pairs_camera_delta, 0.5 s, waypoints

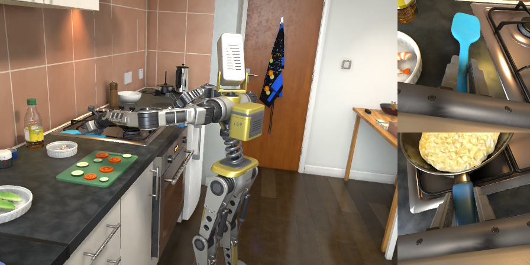R -222 -66 1979, -74 58 36, 24 -27 93, 33. L -581 -4 1781, -75 34 56, 51 -22 83, 17. Base. Camera 618, 6 -96 -29

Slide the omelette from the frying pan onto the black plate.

R: position x=+0 y=+0 z=-1 rotation rx=+0.0 ry=-0.5 rz=-0.1 grip=-33 | L: position x=-6 y=+16 z=+7 rotation rx=+1.2 ry=-0.9 rz=+2.1 grip=-17 | base forward=+0 left=+0 turn_left=+0.0
